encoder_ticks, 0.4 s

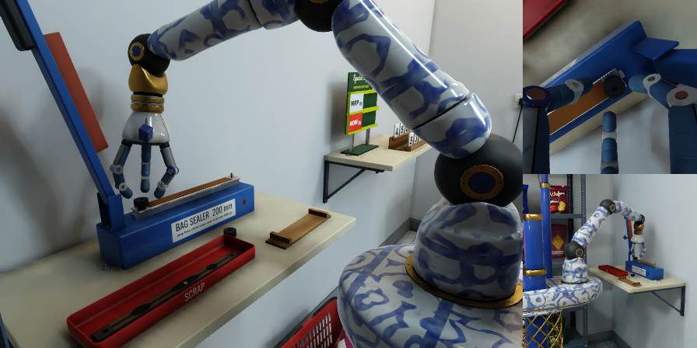R joints -13 37 10 73 3 67 -8, 579 216 977, 0 17 -99, 89 44 8, 47, tips 0 -30 147, 28 16 147, -29 16 147. Torso joints 491. Base. Camera -3 558 1194, 61 -74 -29, -77 -64 -1
1905,2469,2160,2879,2086,2809,1962,47,0,-30,147,28,16,147,-29,16,147,491,0,0,2048

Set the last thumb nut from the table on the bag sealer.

1990,2370,2229,3062,2018,2755,1589,42,0,-29,147,26,15,146,-26,15,146,491,0,0,2048
